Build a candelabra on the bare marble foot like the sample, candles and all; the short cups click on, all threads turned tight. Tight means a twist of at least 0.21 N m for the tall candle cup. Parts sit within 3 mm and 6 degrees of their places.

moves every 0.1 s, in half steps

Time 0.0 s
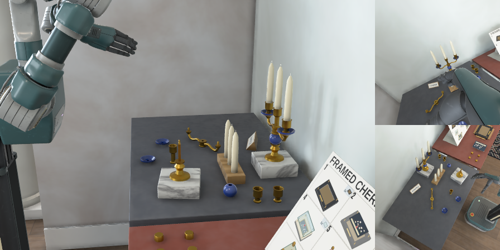C520 R442556611538551577590500456096t515488623i521606624m504606625r487607622l472604602e442510520

R497500500
hold
Ri501500500r500489501l500498501
Ri502500500m501500500r500458494l502476507
Ri502500500m502500500r502437467l506446496
Rm502500500r503449447l507439468
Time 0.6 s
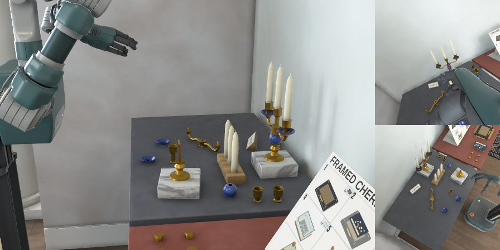C520 R442556611538551577590500456096t515488623i523605624m505606625r488563614l474577609e442510520

Rr502476456l505461455
Rr501496479l501489465
Rl500501483
Rr500500498
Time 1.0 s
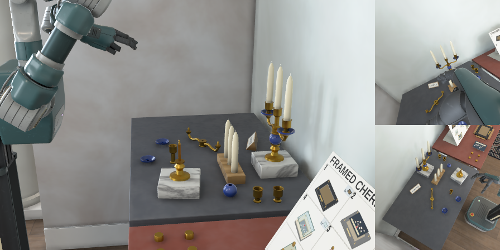C520 R442556611538551577590500456096t515488623i523606624m506606625r490539570l478539563e442510520

R498496503r500501496l501500497
R498484503e500484500
R497470500r500500498e500468500
R497456500r500500499e501456498
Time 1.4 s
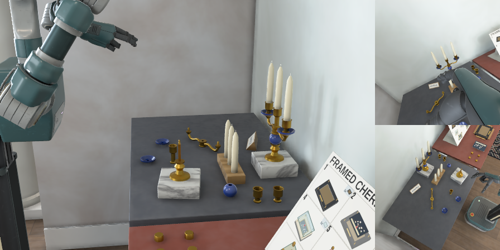C520 R442552612538551577590500456096t515488623i523606624m506606625r490540567l479539560e442507520

R497500500e502492504
Re500518500
hold
hold
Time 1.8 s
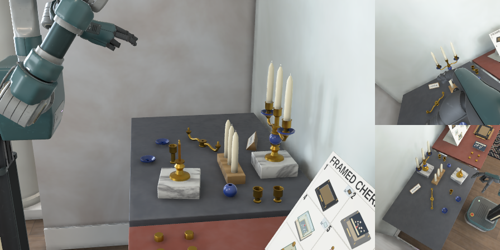C520 R443553612538551577590500456096t515488623i523606624m506606625r490540566l479539560e442507520

hold
hold
hold
R499504502500500503500
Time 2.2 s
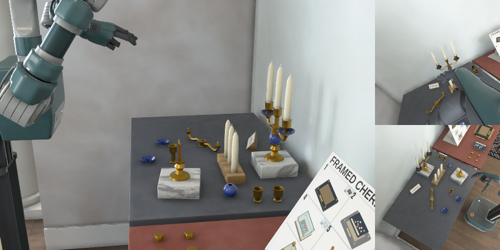C520 R442552611538551577590500456096t515488623i523606624m506606625r490540566l479539560e442507520

R497508500501500508500e503502495
R496514499501502516500e501500491
R495518497502502521500e502500487
R492524497505502528500e504502483
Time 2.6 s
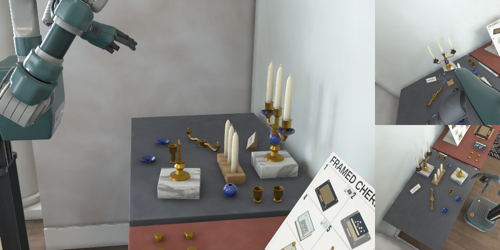C520 R442556611533553578589511455096t515488623i523606624m506606625r490540566l479539560e442507519

R491528496506504536500e507504480
R488530496507506542500e509506477
R483528496510508548500e508506474
R475528497513508555500e509506470
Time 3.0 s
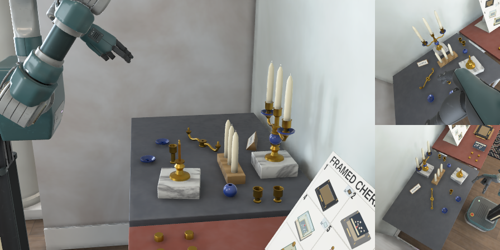C520 R439562610519556580578541453096t515488623i523606624m506606625r490540566l479539560e444508514

R470524498516512560500e509506467
R464518499519514564500e510508465
R459508503521518571500e509510462
R457496506525520576500e510512461
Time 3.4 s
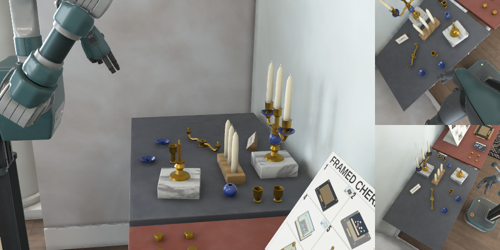C520 R431565610503549587543578454096t515488623i523606624m506606625r490540566l479539560e445509507

R456484511527524580500e510512458
R456468513531528585500e510514458
R463452518533532589500e509516455
R472436519533536592500e508518454
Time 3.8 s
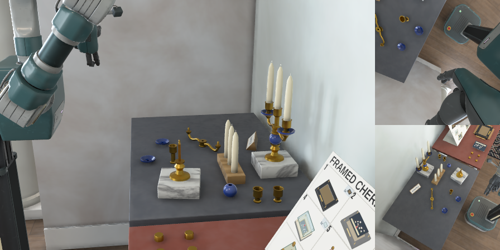C520 R423556613499528596480594472096t515488623i523606624m506606625r490540566l479539560e446512499

R486420520535540593500e508518454
R503406519536542596500e508520454
R525396517539544598500e506520453
R548390512538548600500e503522453
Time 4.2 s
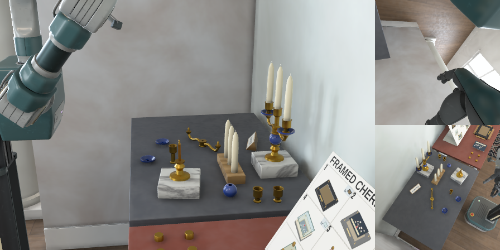C520 R426536617518508598421560510096t515488623i523606624m506606625r490540566l479539560e447515489

R572390502538552602500e503524453
R592394491538552602500e503526453
R611406478538554602500e502526452
R627420465537554601500
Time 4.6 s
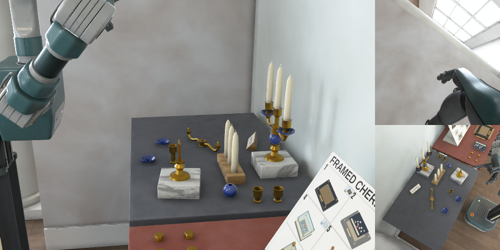C520 R447515613549509587414487550096t515488623i523606624m506606625r490540566l479539560e447519480

R638438450538554600500
R644460437536554598500e497528456
R642482426534554597500e498530457
R636506417530554597500e497528459
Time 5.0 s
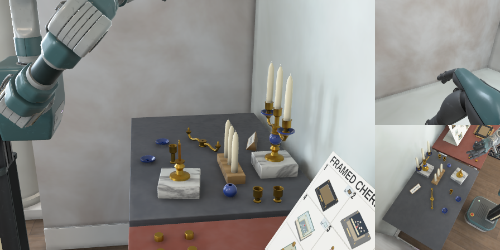C520 R478508599565532569469428562096t515488623i523606624m506606625r490540566l479539560e446524471

R622524412528552593500
R607542409527548590500
R591554408525546586500
R573564410523544582500
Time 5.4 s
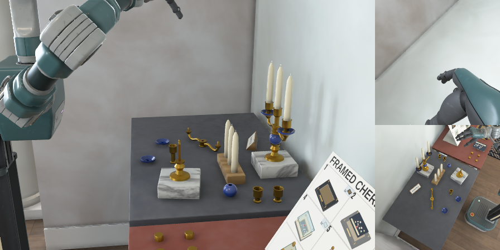C520 R500518579555561557540420546096t515488623i523606624m506606625r490540566l479539560e444529464

R554570416519540577500
R537574423516536575500
R524572431513534568500
R509566438512530562500
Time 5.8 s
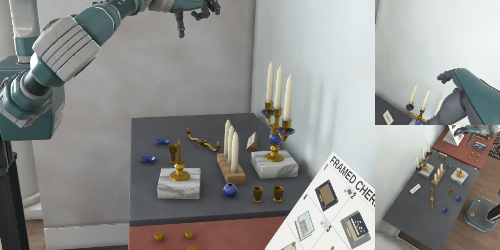C520 R507534563533577554584449521096t515488623i523606624m506606625r490540566l479539560e442533458

R499560446509526557500
R494554452508522552500
R490548461507518546500
R486542468505516538500
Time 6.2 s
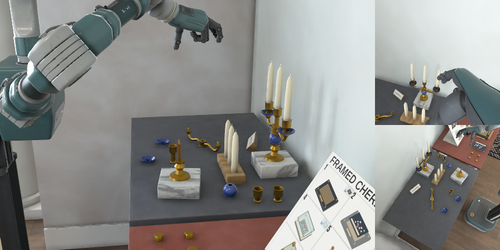C520 R506544554514582556597479507096t515488623i523606624m506606625r490540566l479539560e440537454

R484532474504512532500
R484524481502510526500
R489516488502506518500
R492510494502504511500
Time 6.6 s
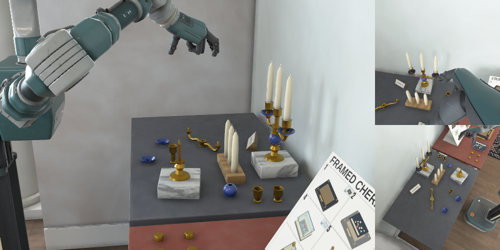C520 R503550549502582558600499499096t515488623i523606624m506606625r490540566l479539560e440539452

R497504498501502506500
R497502500
hold
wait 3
R495498504
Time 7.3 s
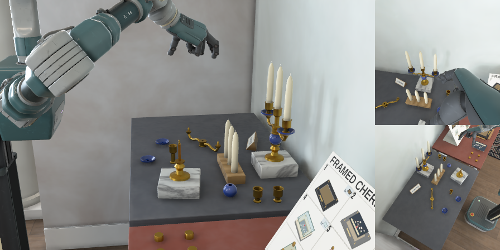C520 R503551549501582558600500498096t515488623i523606624m506606625r490540566l479539560e440539452

hold
R494498505
hold
R498498503
hold
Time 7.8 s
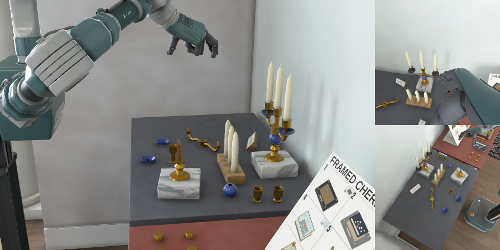C520 R502550549501582558600500498096t515488623i523606624m506606625r490540566l479539560e440539452

R498500503
R496508502e496506499
R496518502e496516499
R497518500e497520498
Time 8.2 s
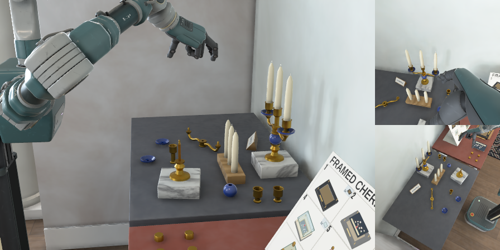C520 R502553549501582558600500498096t515488623i523606624m506606625r490540566l479539560e439540452

hold
R498500503
hold
hold
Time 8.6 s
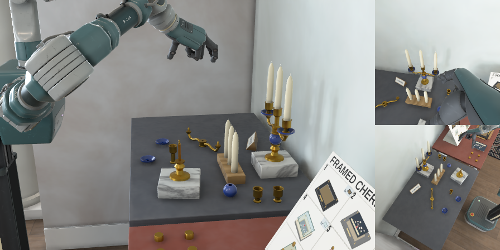C520 R502553549501582558600500498096t515488623i523606624m506606625r490540566l479539560e439541452

hold
R502514494t500503501i500494501m500497500
R506534487500498500500t500509501i500488501m500491500
R513560478503498500500t500512501i500486501m500488500
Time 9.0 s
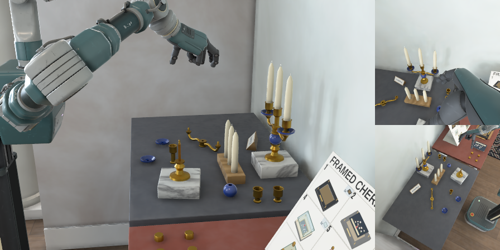C520 R503558547500582558600500499089t515494624i523596626m506600625r490540566l479539560e439543451

R519580472504498501500t500512500i501488500m500488500
R522594469504498501500t500511500i501490500m500488500
R522600472503500500500t500506500i500496500m500489500e488548472
R520602478501504498500t500507500i500497500m500495500
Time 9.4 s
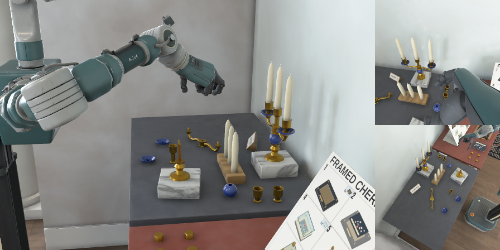C520 R509577541500580560600500500065t515506624i524586626m506586625r490540566l479539560e438554445

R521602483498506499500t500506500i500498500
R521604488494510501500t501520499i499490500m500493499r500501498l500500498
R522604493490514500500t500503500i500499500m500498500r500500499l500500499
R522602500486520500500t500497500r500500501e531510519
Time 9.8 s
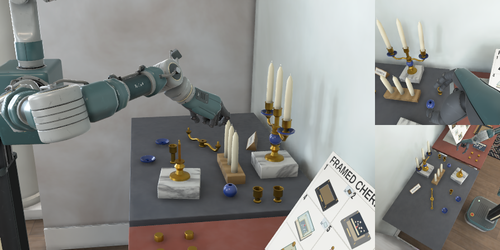C520 R514599538505582556600500492049t516517624i523581626m506582625r490540565l479539559e439560444

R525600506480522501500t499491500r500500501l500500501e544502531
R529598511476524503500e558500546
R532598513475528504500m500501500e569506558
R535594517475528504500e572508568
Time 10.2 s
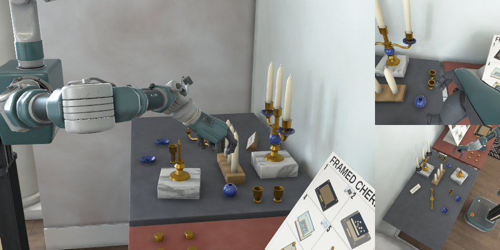C520 R521620540511591541596501473058t515510624i524583626m506584625r490540566l479539560e451561453

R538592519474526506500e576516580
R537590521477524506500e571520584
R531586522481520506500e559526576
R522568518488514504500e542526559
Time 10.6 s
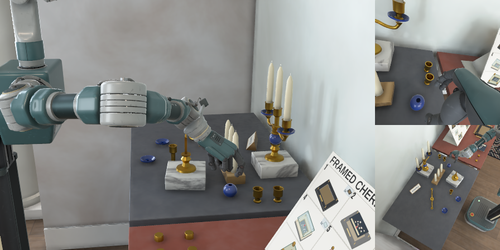C520 R528637543511596526592500460059t515510624i524583626m506584625r490540566l479539560e465565469

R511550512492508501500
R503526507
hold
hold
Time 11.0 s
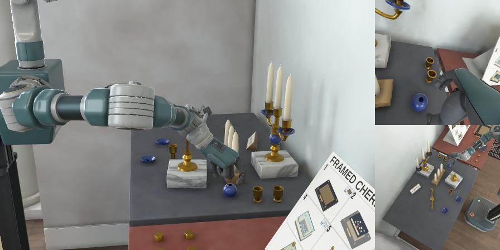C520 R530644544511597523590500457059t515510624i524583626m506584625r490540566l479539560e468568474

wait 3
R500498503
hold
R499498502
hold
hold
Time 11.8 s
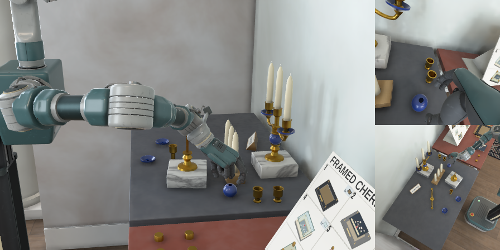C520 R530644544511597523590500457059t515510624i524583626m506584625r490540566l479539560e468568474

R502522511
R507546522
R508556527
R508548523e517528531
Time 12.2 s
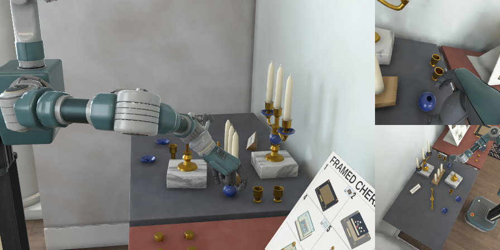C520 R532652547511597523590500457059t515510624i524583626m506584625r490540566l479539560e471572478

R503540517e513522526
R502534511e509520519
R501520506
hold
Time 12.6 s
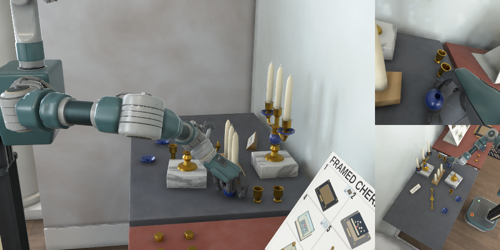C520 R533659550511597523590500457059t515510624i524583626m506584625r490540566l479539560e473576481

R496498502
hold
Rt500504500i500497500m500497500
R499496502t500506500i500495500m500495500
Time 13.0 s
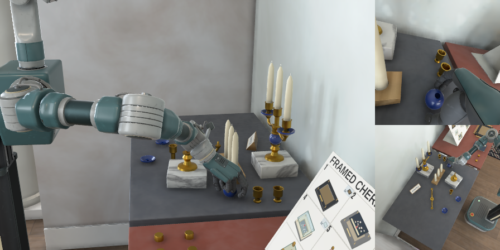C520 R532659550511597523590500457055t515512624i524582626m506582625r490540566l479539560e473576481

R498496503m500495500
R498496503t500505500i500495500m500495500
Rt500504500i500495500m500495500
Rt500504500i500495500m500495500
